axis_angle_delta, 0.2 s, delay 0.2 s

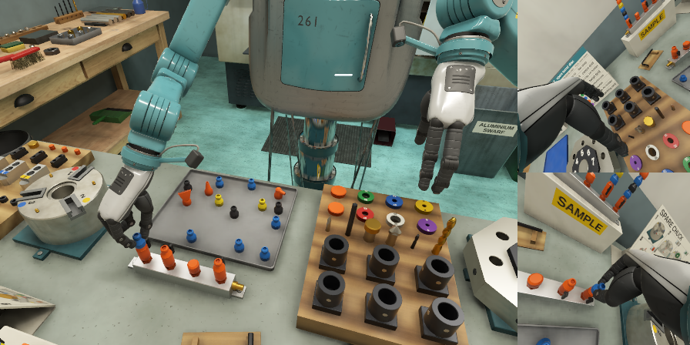R 568 -257 96, 2 0 -100, 92 -38 2, 3, tips 15 34 124, 16 59 125, 7 44 66. L 415 194 248, 0 0 -100, -100 0 0, 96, tips 15 12 123, 21 -106 124, 4 -106 125. Base. Camera 844 64 533, -74 -23 -63, -28 96 -2

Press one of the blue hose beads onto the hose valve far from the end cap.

right position: 0.0 0.0 0.3; rotation: -0.08 1.00 -0.02 1.4; gripper: 0.6; thumb: 0.0 -0.2 0.0; index: 0.0 0.3 0.0; middle: 0.0 0.0 -0.2
left position: 0.2 -0.1 0.0; rotation: 0.35 0.93 -0.08 0.1
